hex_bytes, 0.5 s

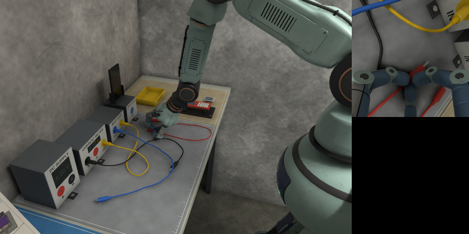R -82 618 856, -50 84 20, -7 -27 96, 6, tips 0 -10 133, 11 6 130, -9 6 132. Base. Camera 625, 0 54 84, 100 0 0

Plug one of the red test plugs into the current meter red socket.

8988586EA800800800FFF80080D7F27E87F57EC8147F67F1800800800
